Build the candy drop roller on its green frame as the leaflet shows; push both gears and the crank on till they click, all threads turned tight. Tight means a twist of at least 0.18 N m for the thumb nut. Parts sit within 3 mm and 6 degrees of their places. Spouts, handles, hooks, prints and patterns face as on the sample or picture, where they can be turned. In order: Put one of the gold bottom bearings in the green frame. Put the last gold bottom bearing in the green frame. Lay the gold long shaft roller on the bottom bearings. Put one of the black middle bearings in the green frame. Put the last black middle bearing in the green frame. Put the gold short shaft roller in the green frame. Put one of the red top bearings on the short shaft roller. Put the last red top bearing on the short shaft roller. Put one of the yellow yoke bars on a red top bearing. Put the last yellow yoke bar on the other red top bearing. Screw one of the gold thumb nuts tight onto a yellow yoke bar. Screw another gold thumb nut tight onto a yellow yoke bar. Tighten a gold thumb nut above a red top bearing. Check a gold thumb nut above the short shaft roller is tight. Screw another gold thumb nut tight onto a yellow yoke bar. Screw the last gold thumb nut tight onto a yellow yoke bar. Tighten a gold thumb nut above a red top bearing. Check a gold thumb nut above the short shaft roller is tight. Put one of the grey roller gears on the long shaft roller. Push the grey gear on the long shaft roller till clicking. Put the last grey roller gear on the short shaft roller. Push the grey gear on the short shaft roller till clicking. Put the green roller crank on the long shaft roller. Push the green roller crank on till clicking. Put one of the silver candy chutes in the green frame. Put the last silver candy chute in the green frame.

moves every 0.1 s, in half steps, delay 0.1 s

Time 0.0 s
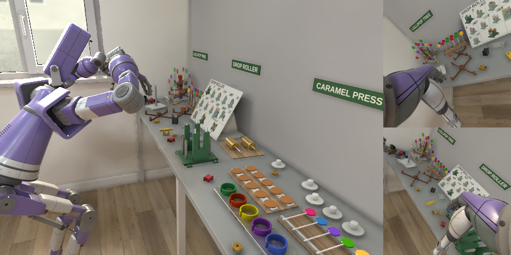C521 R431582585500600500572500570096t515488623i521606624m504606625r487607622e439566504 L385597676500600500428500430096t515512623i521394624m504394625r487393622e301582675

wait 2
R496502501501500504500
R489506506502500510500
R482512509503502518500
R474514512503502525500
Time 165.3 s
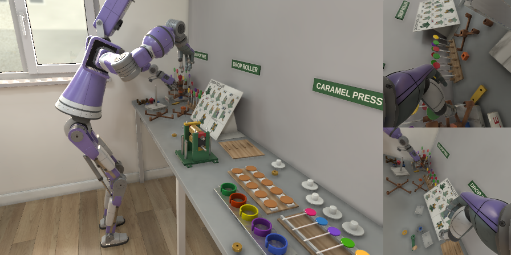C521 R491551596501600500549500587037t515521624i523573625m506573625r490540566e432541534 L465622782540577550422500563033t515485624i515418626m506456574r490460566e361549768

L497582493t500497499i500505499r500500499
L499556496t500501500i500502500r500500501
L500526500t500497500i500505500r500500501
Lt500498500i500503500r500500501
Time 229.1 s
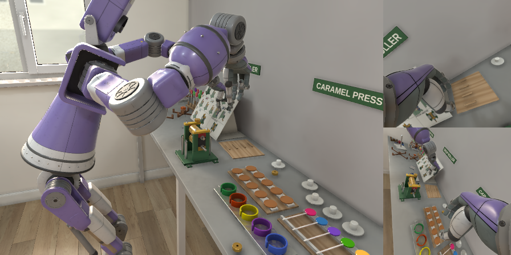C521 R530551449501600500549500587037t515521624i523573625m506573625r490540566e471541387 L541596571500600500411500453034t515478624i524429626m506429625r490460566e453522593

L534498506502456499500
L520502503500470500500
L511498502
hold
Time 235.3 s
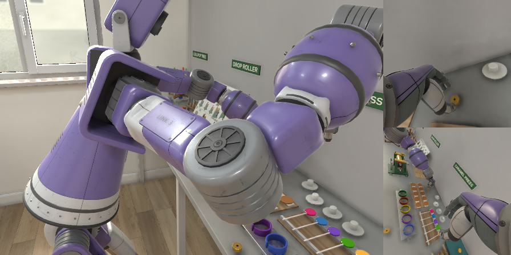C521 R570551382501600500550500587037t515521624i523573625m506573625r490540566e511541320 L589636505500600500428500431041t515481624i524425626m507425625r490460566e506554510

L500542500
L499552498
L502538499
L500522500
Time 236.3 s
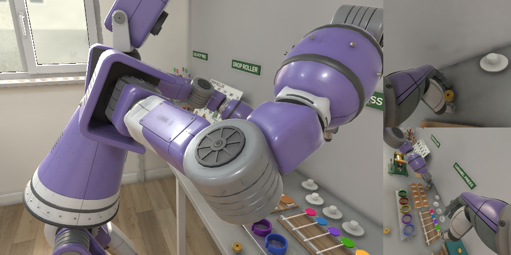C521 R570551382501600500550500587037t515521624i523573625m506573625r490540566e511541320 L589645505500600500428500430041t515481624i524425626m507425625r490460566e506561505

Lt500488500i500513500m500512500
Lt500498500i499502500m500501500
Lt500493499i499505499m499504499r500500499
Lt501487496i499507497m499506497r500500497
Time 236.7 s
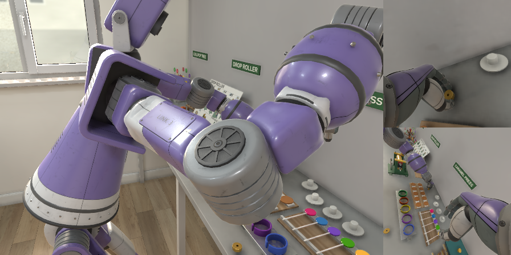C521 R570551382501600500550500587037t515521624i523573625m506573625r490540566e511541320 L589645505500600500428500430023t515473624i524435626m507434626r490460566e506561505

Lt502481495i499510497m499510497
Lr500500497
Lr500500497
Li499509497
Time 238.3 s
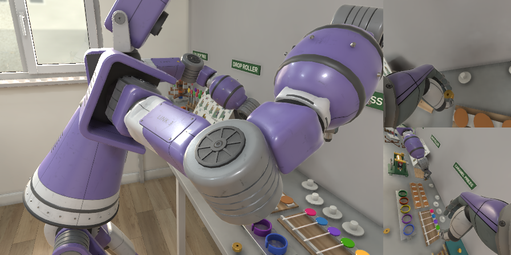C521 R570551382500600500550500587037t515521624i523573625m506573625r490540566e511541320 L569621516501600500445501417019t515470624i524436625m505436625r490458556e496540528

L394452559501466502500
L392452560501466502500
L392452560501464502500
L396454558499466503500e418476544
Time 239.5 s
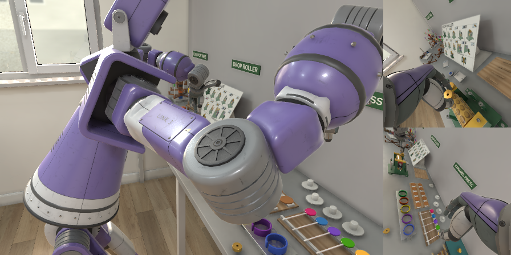C521 R570551382500600500550500587037t515521624i523573625m506573625r490540566e511541320 L504595552501600500514500401019t515470624i524436625m505436625r490458556e440531555

L452524526501484502500
L480532514
L497524503
L500510500500500500500
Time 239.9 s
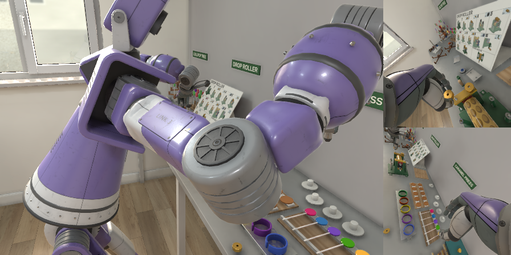C521 R570551382501600500550500587037t515521624i523573625m506573625r490540566e511540320 L493599558500600500526500404019t515470624i524436625m505436625r490458556e430535555

hold
hold
hold
L503504501
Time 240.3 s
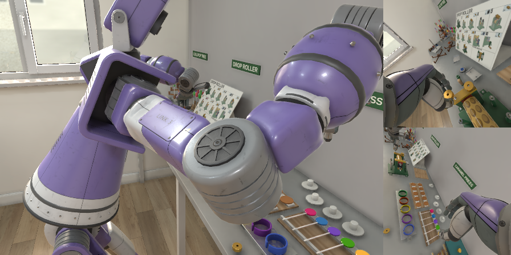C521 R570551382501600500550500587037t515521624i523573625m506573625r490540566e511541320 L493600558500600500527500404019t515470624i524436625m505436625r490458556e430536555

L504508500
L504510500
L503510501500502500500
L502510499
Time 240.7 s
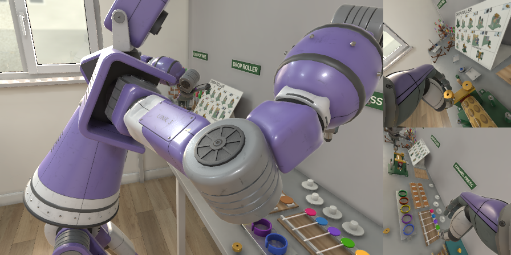C521 R570551382501600500550500587037t515521624i523573625m506573625r490540566e511541320 L494602558500600500526500404019t515470624i524436625m505436625r490458556e431536555

L500510500
L500510500
L500510500
L500508500
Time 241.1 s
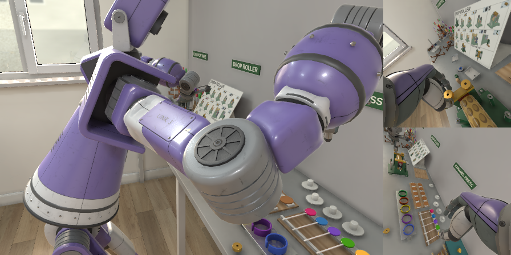C521 R570551382501600500550500587037t515521624i523573625m506573625r490540566e511541320 L494604558500600500526500403019t515470624i524436625m505436625r490458556e431536555

L500508500
L500506500
L500506500
L500500500
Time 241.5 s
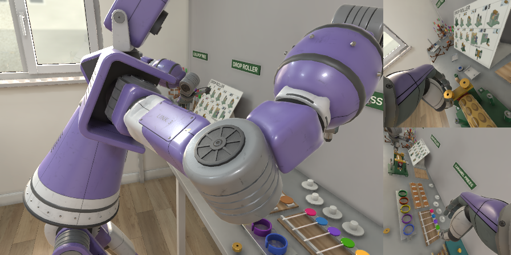C521 R570551382501600500550500587037t515521624i523573625m506573625r490540566e511541320 L494605558500600500526500403018t515470624i524436625m505436625r490458556e432536555

hold
hold
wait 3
L498500501498532501500
L498500501498566501500
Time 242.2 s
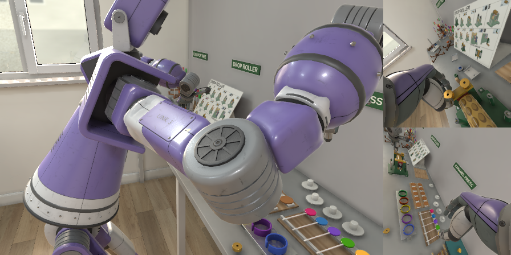C521 R570551382501600500550500587037t515521624i523573625m506573625r490540566e511541320 L494605558500600500524500403018t515470624i524436625m505436625r490458556e432536555

L498500501497596499500
L498502501499608498500
L497500499499616498500
L496500500502612499500
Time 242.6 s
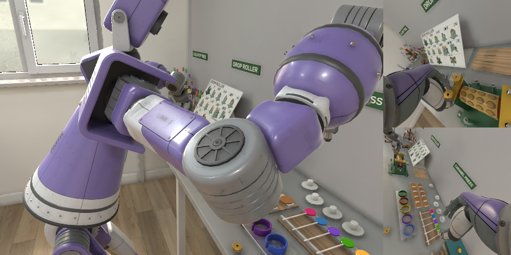C521 R570551382501600500550500587037t515521624i523573625m506573625r490540566e511540320 L494605558500600499458499409018t516470624i524436626m505436625r490458556e413542552

L496502501499608498500t500484495i498510496m501507497r500499499
L496502501499600498500
L496502501499592498500e475502486
L498500501499586498500
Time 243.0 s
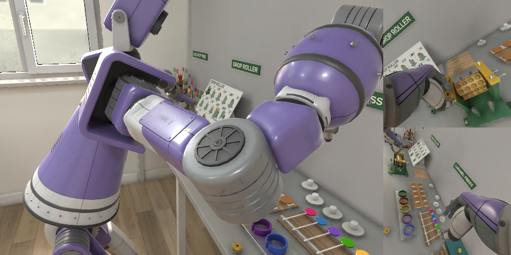C521 R570551382501600500550500587037t515521624i523573625m506573625r490540566e511540320 L494605558499600500408499460019t516469624i523436625m506436625r490457556e398546545

L498500501499586498500
L498502501499588498500
L497502503498592501500
L499502503498602501500
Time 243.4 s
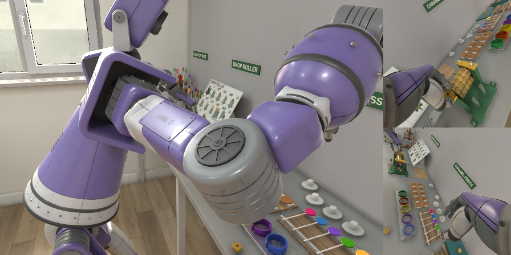C521 R570551382501600500550500587037t515521624i523573625m506573625r490540566e511541320 L493605559500600500402500520019t515469624i523436625m506435625r490457556e399545546

L499502503498608501500
L499500503498612501500
L499500503500616500500
L499500503500618500500e614474524
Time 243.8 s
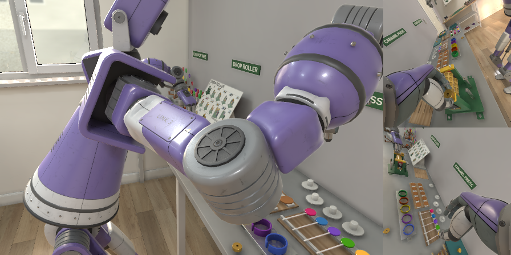C521 R570551382501600500550500587037t515521624i523573625m506573625r490540566e511541320 L493605559500600500443500582019t515469624i523435625m506435625r490457556e415541553

L499500503498618501500
L501500502501618502500
L501502502501618502500e597486498
L500500500501616502500
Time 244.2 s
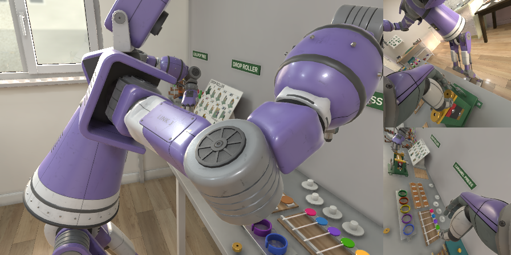C521 R570551382501600500550500587037t515521624i523573625m506573625r490540566e511541320 L494606559501600500521500598019t514469624i523436625m506435625r490457556e437537556

L500500500501606502500
L500500500500588500500e543490495
L500500500500556500500
hold
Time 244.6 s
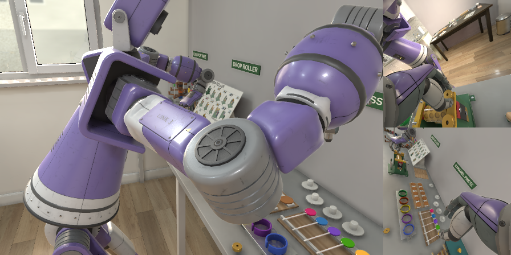C521 R570552382501600500550500587037t515521624i523573625m506573625r490540566e511540320 L494605559500600499579500561019t514470624i523436625m506435625r490457556e449535554

hold
L499500503500500500500t503484495i499509498
hold
hold
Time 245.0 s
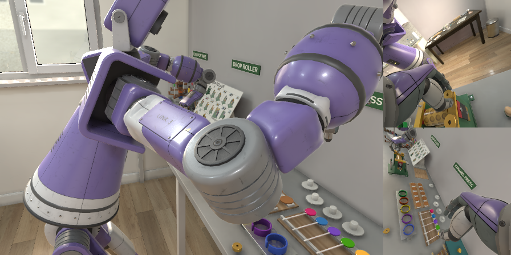C521 R570551382501600500550500587037t515521624i523573625m506573625r490540566e511540320 L494605559500600499582500557019t514470624i523436625m506435625r490457556e451535554

L498500501500496500500t503487496i499507498m500507498
L499500498500494500500t501495499i500503499m500503499
L499500498500492500500t500501500i500499500m500499500
L500498500500486500500i500498500
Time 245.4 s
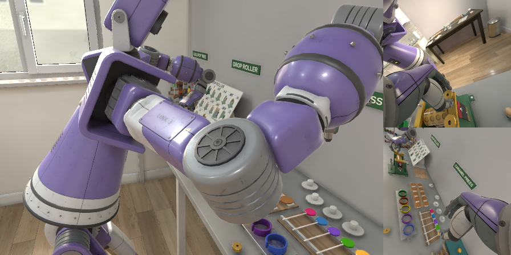C521 R570551382501600500550500587037t515521624i523573625m506573625r490540566e511540320 L494605559500600499581500559020t514471624i524436625m506435625r490457556e451535554

L498494501500466500500t500501500i499498500m500498500
L498490501500440500500t500501500i500497500m500497500
L498486501500414500500t500505500i500495500m500495500r500501501
L500484500500392500500t501505500m500496500r500502505e436502507
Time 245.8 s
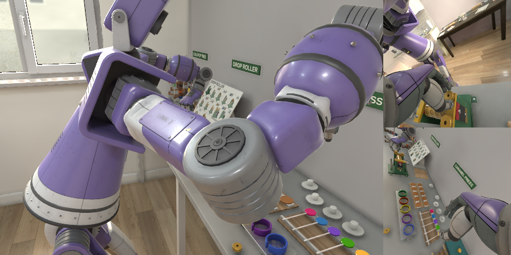C521 R570551382501600500550500587037t515521624i523573625m506573625r490540566e511540320 L494604559500600500560500580025t513473624i523433625m506432625r490457556e448535555

L500490500500382500500i500497500r500503506e416504504
L500496500500380500500r500502506
L497500499500380500500r500501505
L497500499500380500500t501500500r500500504
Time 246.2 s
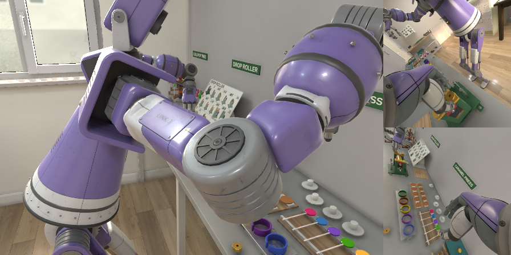C521 R570551382501600500550500587037t515521624i523573625m506573625r490540566e511540320 L494602559499600500482500598033t514478624i523429625m506429625r490460562e432537555

L500498500499382498500
L500498500499382498500e395534465
L501500497502390499500
L501500497502394499500
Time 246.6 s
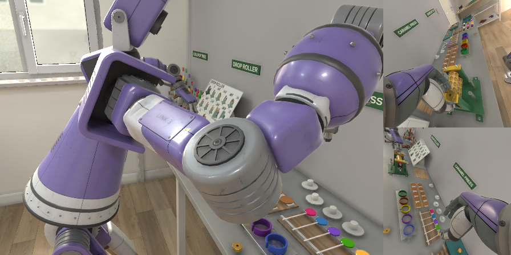C521 R570551382501600500550500587037t515521624i523573625m506573625r490540566e511540320 L493602559499600499415499552033t515478624i523429625m506429625r490460565e410542551

L501498497501402497500e446516469
L499500498499406498500
L501500497500410500500
L500500500500410500500e494500496
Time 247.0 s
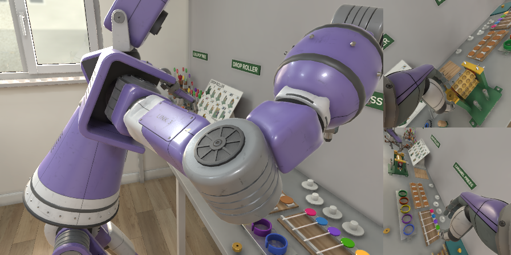C521 R570551382501600500550500587037t515521624i523573625m506573625r490540566e511541320 L493602559499600499401499488033t515478624i523429625m506429625r490460566e397546545

L503498501500410500500
L503500501500404500500
L503498501502394499500
L503504501502388499500
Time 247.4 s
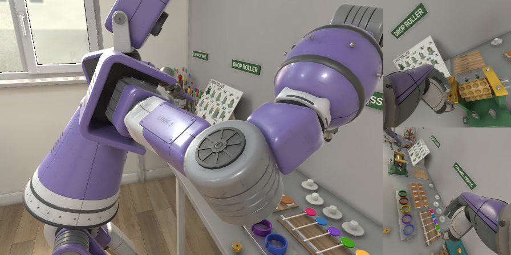C521 R570551382501600500550500587037t515521624i523573625m506573625r490540566e511541321 L494602559500600499429499430033t515478624i523429625m506429625r490460566e399545546

L503510501501382502500
L503516501501386502500e626468540
L501516502501398502500e616468525
L499510503503422503500
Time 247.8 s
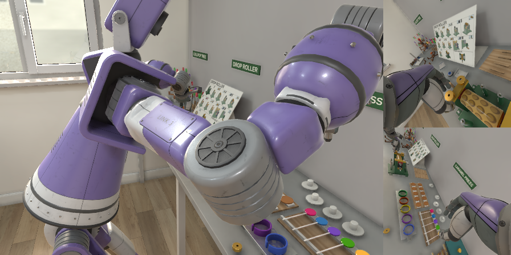C521 R570551382501600500550500587037t515521624i523573625m506573625r490540566e511541320 L494604559501600499500499400033t515478624i523429625m506429625r490460566e419541554

L497508499501458504500
hold
hold
hold
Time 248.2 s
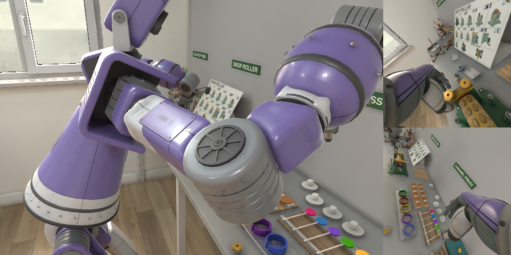C521 R570551382501600500550500587037t515521624i523573625m506573625r490540566e511541320 L494606559500600500526500404033t515478624i523429625m506429625r490460566e431538555

hold
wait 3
L500500500500504500500t500496500i500505500m500505500
L500500500500506500500t500491500
L498500501500508500500t500496500i500505500m500505500
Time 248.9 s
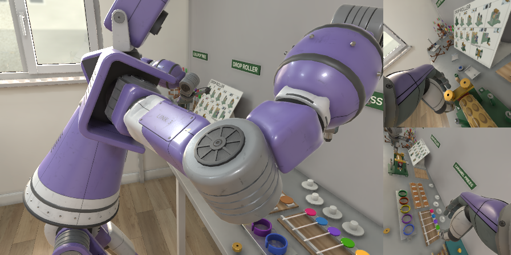C521 R570551382501600500550500587037t515521624i523573625m506573625r490540566e511541320 L494606559500600500525500403032t515477624i523430625m506430625r490460566e431538555

L500500500500512500500t500496500i500505500m500505500
L500500500499532498500t500499500i501500500m499500500
L500502500499556498500t500492498i500502499m500502499
L498502501500586500500t501486496i499505498m500505498r500500497
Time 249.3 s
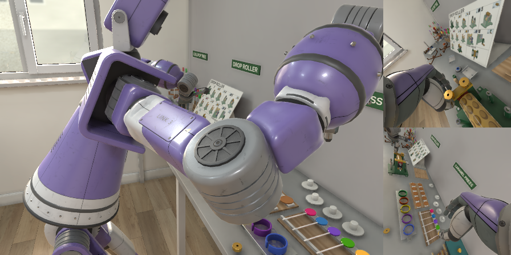C521 R570551382501600500550500587037t515521624i523573625m506573625r490540566e511541320 L494606559500600500514500401022t515473625i524435626m506435625r490460566e427539555

L498500501500604500500t501482494i499508497m500507497
L496500501500614500500i499507498r500500497
L498500501499614498500t500483495i499508498m500507497r500500497e398528455
L498500501499608498500
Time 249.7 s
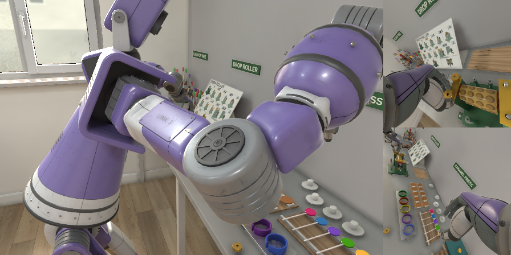C521 R570551382501600500550500587037t515521624i523573625m506573625r490540566e511541320 L494606558499600499449499414019t517470624i524436625m506436624r490460563e407543550

L498500501499600498500r500500497
L499500503499592498500t499485495m500508497r500499497
L499500503499584498500e497498497
L499500503499584498500
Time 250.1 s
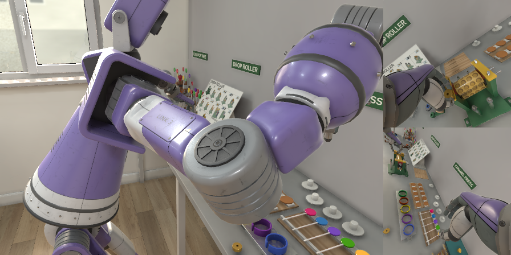C521 R570551382501600500550500587037t515521624i523573625m506573625r490540566e511541320 L493606558499600500405499468019t516469624i524435625m506435624r490459559e397545545

L501500502499586498500i498509497r500499498
L501500502497592499500
L500500500498600501500
L500500500500606500500
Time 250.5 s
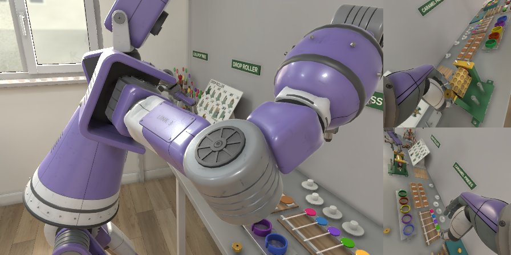C521 R570551382501600500550500587037t515521624i523573625m506573625r490540566e511541320 L493606559500600500404500528019t516469624i524435625m507435625r490458556e402544548

L500500500500612500500
L501500502498616501500e610474531
L501500502498618501500
L500498500500618500500
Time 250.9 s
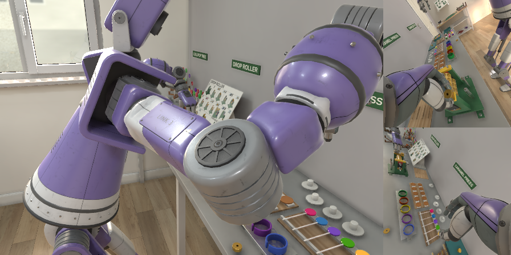C521 R570551382501600500550500587037t515521624i523573625m506573625r490540566e511541320 L494606559500600500452500587019t515469624i523436625m507435625r490458556e420540554

L500500500500618500500e607480505
L500500500500616500500
L500498500502616499500
L499500498502604499500
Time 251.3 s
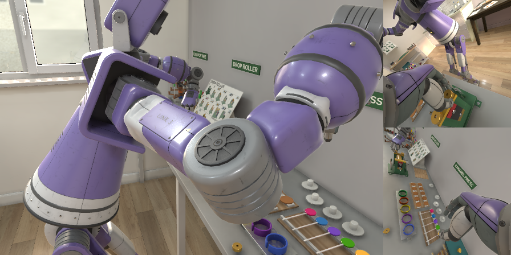C521 R570552382501600500550500587037t515521624i523573625m506573625r490540566e511541320 L494606559500600499532501595019t515470624i523436625m507435625r490458556e442536555

L499500498500590500500t502484495r500499500e538492494
L500500500501556502500
L500498500501524502500
hold
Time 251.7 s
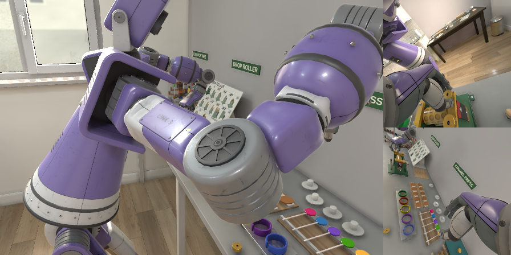C521 R570551382501600500550500587037t515521624i523573625m506573625r490540566e511541320 L494606559500600499581500559019t515470624i523437624m506436624r490457556e450535554

hold
L498500501500496500500t501487497i500506499m499506498
L498500501500494500500t501495499i500502500m500502499
L498500501500492500500t500501500i500499500m500499500
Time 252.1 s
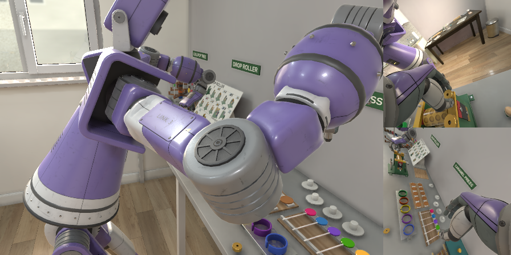C521 R570551382501600500550500587037t515521624i523573625m506573625r490540566e511541320 L494606559500600500582500558019t515470624i524437625m506436624r490457556e451535554

L500498500500488500500
L500496500500468500500t500501500i500498500m500498500
L500490500500442500500t501502500i500497500m500498500
L498486501500412500500t501504500i500496500m500496500e453500505
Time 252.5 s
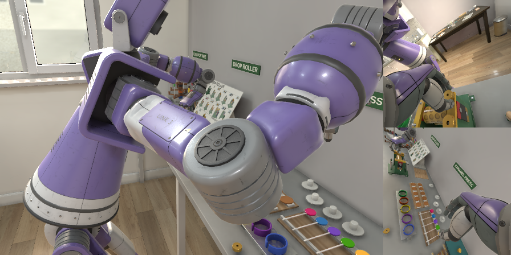C521 R570551382501600500550500587037t515521624i523573625m506573625r490540566e511541320 L494606559500600500574500567023t515473624i524435625m506434625r490457556e449536554

L498484501500392500500e429502505
L498490501499384498500i500498500r500502504e414506504
L497496499500382500500t500501500i500498500m500498500r500501505
L499498498500380500500t500501500r500501505
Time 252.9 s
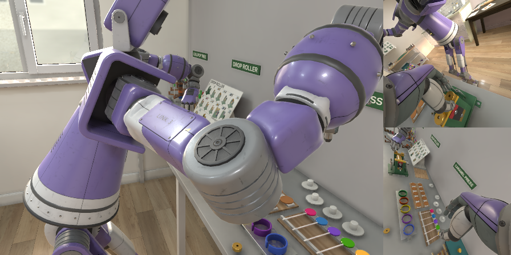C521 R570552382500600500550500587037t515521624i523573625m506573625r490540566e511541320 L494603559500600500513500599030t515476624i524431625m506430625r490458557e437537556

L499500498500382500500i500498500r500501505
L500500500499380498500r500501505
L500500500499384498500
L499500498501390497500e409530462
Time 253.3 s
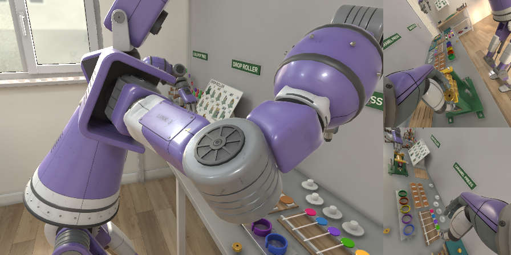C521 R570551382501600500550500587037t515521624i523573625m506573625r490540566e511540320 L494603559499600500434500575033t515477624i524429625m506429625r490459564e414541553

L499498498502396499500
L501498497499400498500
L499498498500408500500e463504482
L499500498500412500500
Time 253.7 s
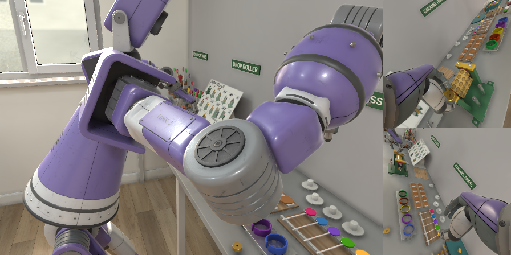C521 R570551382501600500550500587037t515521624i523573625m506573625r490540566e511541320 L493603559500600500401500511033t515477624i524429625m506429625r490459566e399545546

L502500499500410500500
Re498500501 L503498501500408500500e511508507
L503500501500404500500
L503498503502396499500
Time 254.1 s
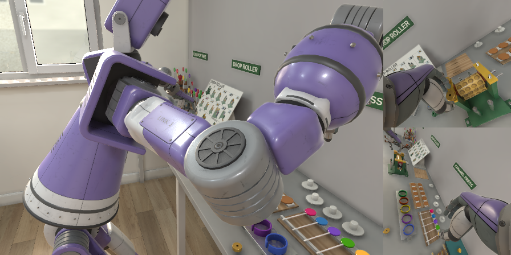C521 R570551382501600500550500587037t515521624i523573625m506573625r490540566e511541321 L493603558499600499413499451033t515477624i524429625m506429625r490459566e397546545

L503504501500390500500
L503508501500384500500
L500514500501386502500
L500516500501394504500e624468528
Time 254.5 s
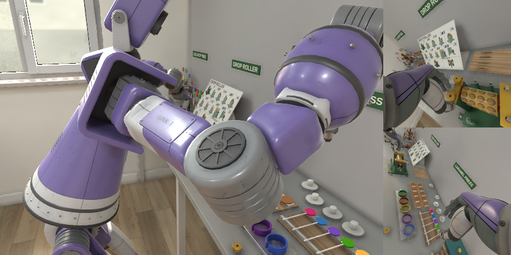C521 R570551382501600500550500587037t515521624i523573625m506573625r490540566e511541321 L494603558501600498469499405033t515477624i524429625m506429625r490459566e412542552

L500514500501418504500e594474516
L501506502501456502500
L498504501501484502500
hold
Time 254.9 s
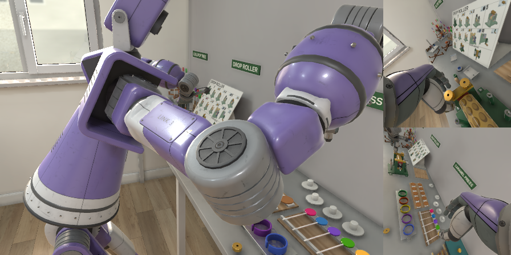C521 R570551382501600500550500587037t515521624i523573625m506573625r490540566e511541321 L494606559501600500525500403033t515477624i524429625m506429625r490459566e430538555

hold
L500502500498504501500t500497500i500503500m500503500
L502502499498506501500t500496500i500509500m500509500
L500500500500508500500m500504500
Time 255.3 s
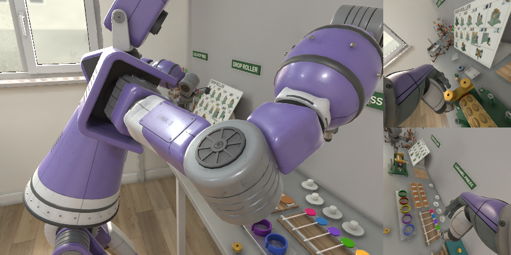C521 R570551382501600500550500587037t515521624i523573625m506573625r490540566e511541321 L494606559500600500525500403032t515477624i524429625m506429625r490459566e431538555

L500500500500512500500t500497500i500504500m500504500
L499500498500532500500t500497500i500499500m500503500
L499500498500558500500i500501500m500501500
L498500501500586500500t500494498i499505499m500503499r500500498
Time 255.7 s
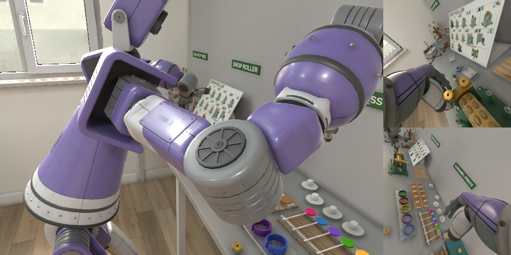C521 R570551382501600500550500587037t515521624i523573625m506573625r490540566e511541321 L494606559500600500514500401022t516473624i524435625m506436625r490459566e428538555

L498500501500606500500t500489497i499507498m500505498r500500497
L500500500499614498500t500488497e381536457
L499500498499616498500t500487497i499507498m500505498r500500497
L499500498499606498500t500486496i499508498m500507497r500500497
